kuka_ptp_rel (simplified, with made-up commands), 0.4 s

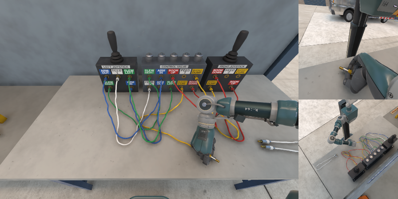R joints 99 60 -124 115 -60 90 94, 282 -251 12, -28 -38 -88, -79 62 -1, 2, tips 18 34 106, 18 58 108, 7 44 68, -10 40 60, -21 40 54. Torso joints 663. Base. Head 0 47. Camera 133 -4 524, 68 0 -73, 0 -100 0

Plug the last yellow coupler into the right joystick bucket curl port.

PTP_REL {A1 4.92, A2 1.52, A3 2.04, A4 -2.11, A5 0.02, A6 9.36, A7 -4.61}
GRIP(0.0)
SET_thumb({thumb_x -0.2, thumb_y -2.8, thumb_z 2.4})
SET_index({index_x -0.9, index_y 3.7, index_z 2.7})
SET_middle({middle_x 0.0, middle_y 0.6, middle_z -3.2})
SET_ring({ring_x 0.0, ring_y 0.5, ring_z -1.3})
SET_little({little_x -0.5, little_y -0.1, little_z -1.6})
